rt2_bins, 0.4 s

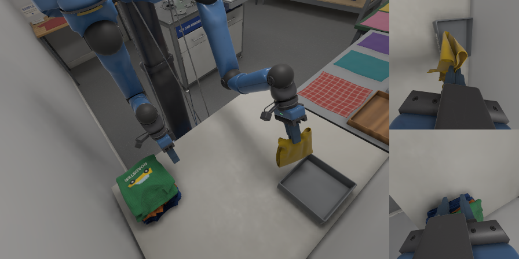R 335 -241 131, 38 0 -93, 92 -10 38, 28. L 626 100 219, 52 -10 -85, 80 -28 53, 5. Base. Camera 760 -329 796, -56 28 -78, 61 77 -16

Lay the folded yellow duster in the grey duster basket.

0 128 128 128 128 128 128 178 169 133 128 119 127 166 238 128 128 128
